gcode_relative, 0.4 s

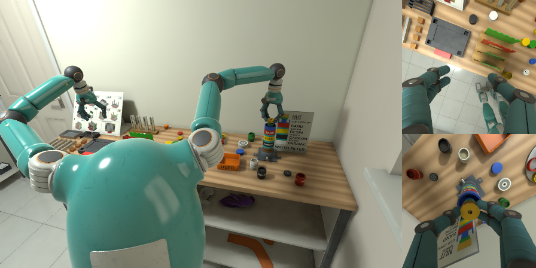R 377 -619 227, 1 0 -100, 86 52 0, 26, tips 0 -21 144, 12 21 146, -12 22 146. L 545 244 284, 25 -5 -97, -16 -99 1, 70, tips 0 44 145, 12 -43 146, -12 -43 146. Base. Camera -528 -148 708, 87 -11 -49, -16 -99 -6

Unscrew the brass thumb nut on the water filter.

T1 G91 G1 X1.0 Y-0.6 Z1.0 A0.0 B0.2 C45.8 S11.0
T2 G91 G1 X0.0 Y0.0 Z0.0 A0.0 B0.0 C0.0 S70.2
